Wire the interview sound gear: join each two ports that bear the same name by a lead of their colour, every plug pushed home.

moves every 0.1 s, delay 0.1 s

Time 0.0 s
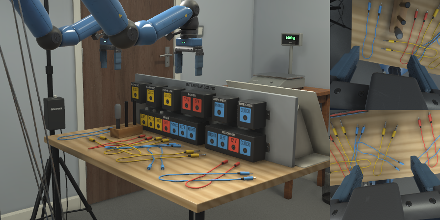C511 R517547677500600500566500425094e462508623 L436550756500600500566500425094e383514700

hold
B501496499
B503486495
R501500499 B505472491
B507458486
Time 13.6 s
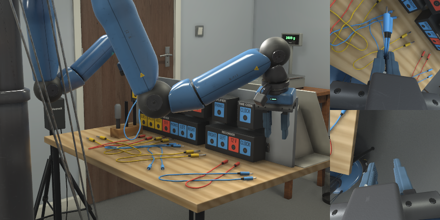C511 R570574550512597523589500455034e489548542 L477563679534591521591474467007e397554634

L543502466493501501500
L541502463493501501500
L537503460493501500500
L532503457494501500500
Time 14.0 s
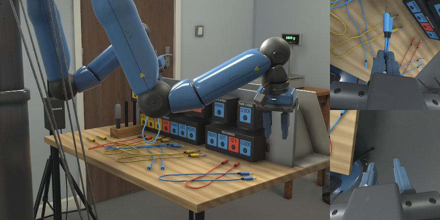C511 R570574550512597523589500455034e489548542 L494564663533594512591472468007e409553637

L528503455494501499500
L526503454495501500500
L525504454496501501500
L525504454496501502500
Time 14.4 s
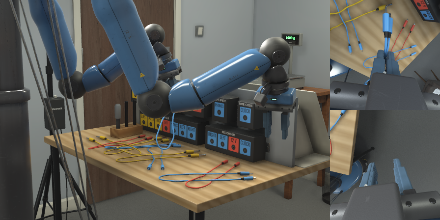C511 R570574550512597523589500455034e489548542 L506565643532595504591471470007e418551635

L524504453496501504500
L520506454497501506500
L516508455497501507500
L511510456498501508500
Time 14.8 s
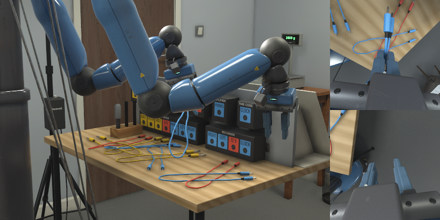C511 R570574550512597523589500455034e489548542 L516568623525597500592476470007e429548630

L507512457500500510500
L504514459501500511500
L502514461500500511500
L500512467500500510500
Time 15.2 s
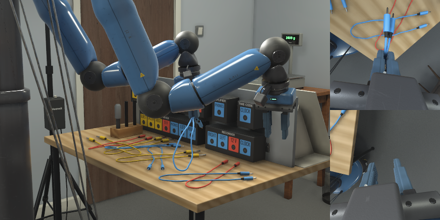C511 R570574550512597523589500455034e489548542 L519574604509600500595491470007e438542623

L500509475500500507500
L500505487500500504500
hold
L499499500
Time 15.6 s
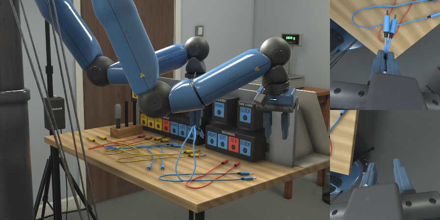C511 R570574549512597523589500455034e489548542 L519578595500600500595500470007e444538618

hold
hold
hold
L503509510
L505519521
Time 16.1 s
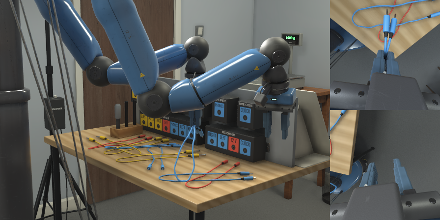C511 R570574550512597523589500455034e489548542 L519578595500600500595500470007e444538618

L507525529
L508527532
L508528533
L508529533
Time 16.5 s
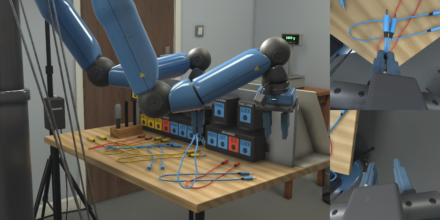C511 R570574550512597523589500455034e489548542 L522588607500600500595500470007e444539623

L508529533
L508529532
L507528528
L505528523
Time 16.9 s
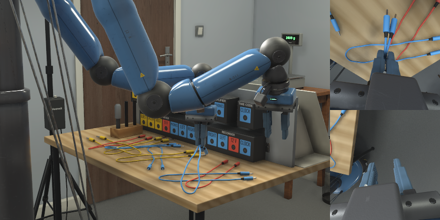C511 R570574550512597523589500455034e489548542 L525601621500600500595500470007e446538628

L503528516
L502526511
L501523507
L500521505
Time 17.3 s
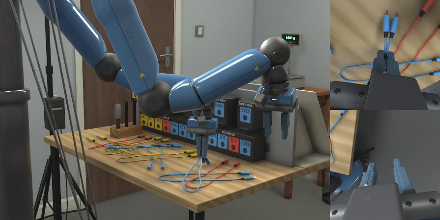C511 R570574550512597523589500455034e489548542 L527614629500600500595500470007e450536631

L500519504
L500516503
L500509501
hold
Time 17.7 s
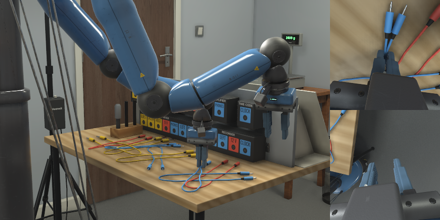C511 R570574550512597523589500455034e489548542 L527622631500600500595500470007e453533632

hold
hold
hold
hold
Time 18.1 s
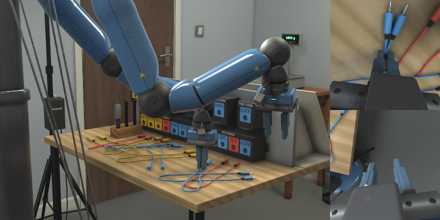C511 R570574550512597523589500455034e489548542 L527623631500600500595500470007e454532632

L499501499
hold
hold
hold
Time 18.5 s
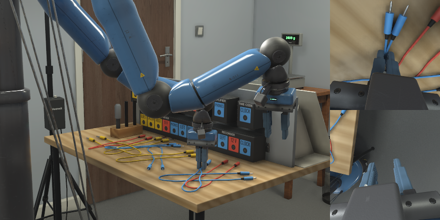C511 R570574550512597523589500455034e489548542 L527623631500600500595500470007e454533632

L500500500500500500533
hold
hold
hold
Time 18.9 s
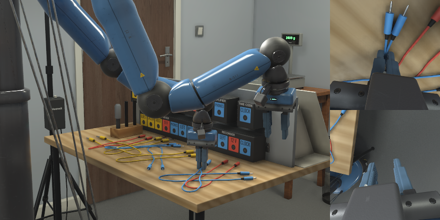C511 R570574550512597523589500455034e489548542 L527623631500600500595500470007e454532632

hold
hold
hold
hold
L499492500
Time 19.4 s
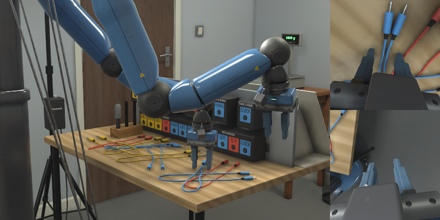C511 R570574550512597523589500455034e489548542 L527623631500600500595500470040e454532632

L499480500
L500470500
L500463500
L494466507501501500511
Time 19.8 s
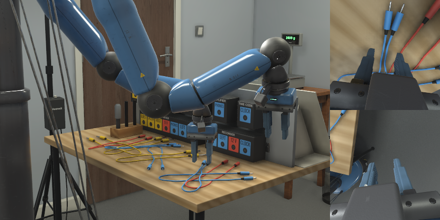C511 R570574550512597523589500455034e489548542 L527616631500600500595500470040e450536632

L484475518504502499500
L475486529506504498526
L468496537508505498500
L465503541509505498537
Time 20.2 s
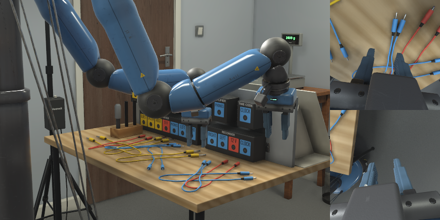C511 R570574549512597523589500455034e489548542 L521604638503600505594499467040e440542633

L465505541509505497500
L465504541508505497517
L465504541508506497500
L465504540509506496500
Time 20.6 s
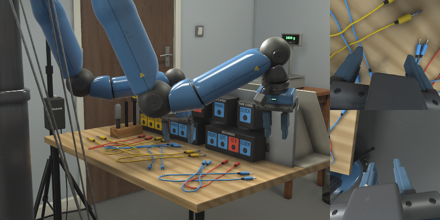C511 R570574550512597523589500455034e489548542 L506605656508598517591500459081e422550636

L466504540509505496500
L466503540508505496500
L465503540508505496500
L465504540509505496500
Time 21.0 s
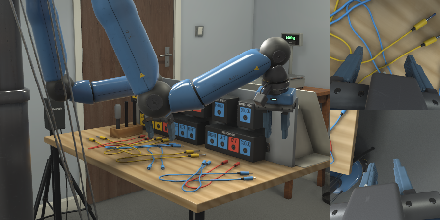C511 R570574550512597523589500455034e489548542 L491607673516595528587499452081e405554635

L466504540509505495500
L466503540508505495500
L466503540508505495500
L467503540508505495500
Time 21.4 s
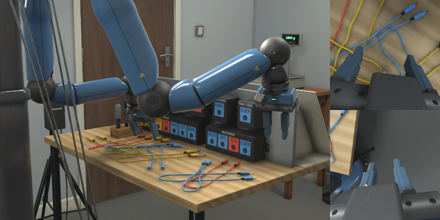C511 R570574550512597523589500455034e489548542 L476609691525589537583500445081e391554631

L467503539508505495500
L466503539508505495500
L466503539507505494500
L467503540507505494500
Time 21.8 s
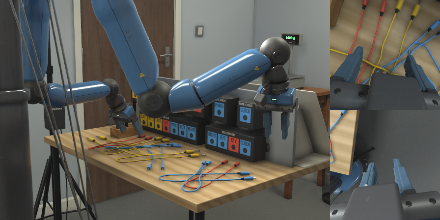C511 R570574550512597523589500455034e489548542 L461610708535582544578500438081e386553624

L466503540507505494500
L467503540507505494500
L467502540507505494500
L470502535507504495500
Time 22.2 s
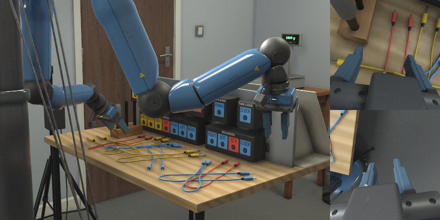C511 R570574550512597523589500455034e489548542 L446611726547574549573499432081e391554623

L477501526505503497500
L486500516503502498500
L494500507
R500500499
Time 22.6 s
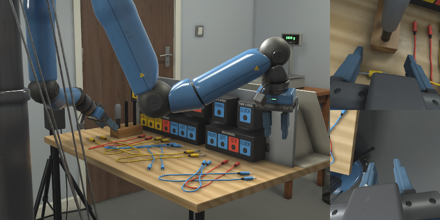C511 R570574550512597523589500455034e489548542 L436612738554567552569500428081e394554630

hold
hold
hold
hold
